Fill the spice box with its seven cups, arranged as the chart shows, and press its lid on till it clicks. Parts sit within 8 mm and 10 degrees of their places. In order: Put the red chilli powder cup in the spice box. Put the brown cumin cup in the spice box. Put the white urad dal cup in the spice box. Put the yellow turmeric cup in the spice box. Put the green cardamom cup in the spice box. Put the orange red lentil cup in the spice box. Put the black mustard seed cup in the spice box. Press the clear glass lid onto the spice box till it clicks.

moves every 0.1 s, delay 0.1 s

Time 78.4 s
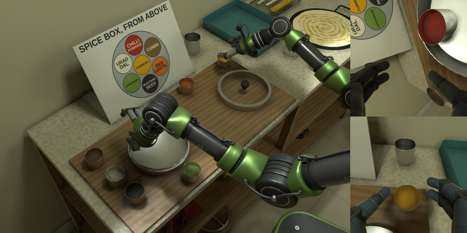C549 R549716530446561558565487575062t500460645i512539646m488539646e647695447 L460710427449558564505576435065t500542645i512460646m488459647e561681360

L488500493515484491500
L488500493514484491500
L488500493514483492500
L489500493514483492500
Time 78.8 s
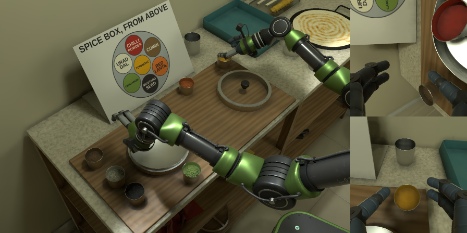C549 R549716530446561558565487575062t500460645i512539646m488539646e647695447 L455711424442552562527585454065t500542645i512460646m488459647e559680358

L489500493515483492500
L489500493515484491500
L489500493515484491500
L489500494515484491500
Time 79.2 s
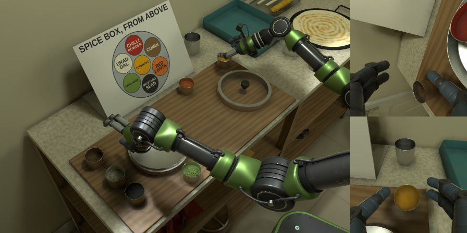C549 R549716530446561558565487575062t500460645i512539646m488539646e647695447 L451711422435548558544587477065t500542645i512460646m488459647e558680357

L489500493514483491500
L488500493514483491500
L488500493514484492500
L489500494515484492500
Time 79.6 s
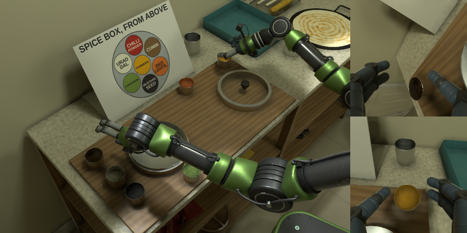C549 R549716530446561558565487575062t500460645i512539646m488539646e647695447 L446711420429546552555583502065t500542645i512460646m488459647e556679356

L489499494515483492500
L489500493515483491500
L489500493514483491500
L489501493514484491500
